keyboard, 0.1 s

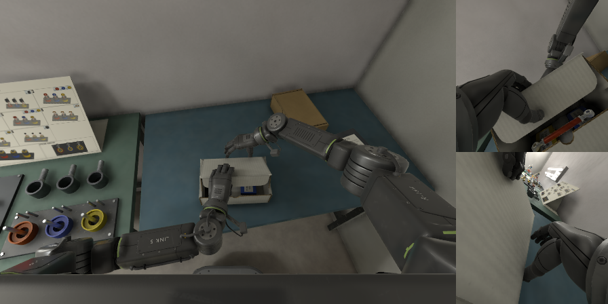R 38 642 408, -20 98 -9, -98 -19 9, 71, tips 12 -3 104, 18 81 105, 3 81 105, -10 81 102, -23 82 89. L 8 571 284, 23 73 65, -2 67 -74, 39, tips 12 -14 104, 18 -65 105, 3 -65 105, -10 -68 102, -23 -62 92. Base. Head 0 56. Camera 703, 0 83 56, 100 0 0

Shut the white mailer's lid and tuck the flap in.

R> x3 L> d1 f4 s4 x14 thumb 0 -2 0 middle 1 1 0 ring 0 4 0
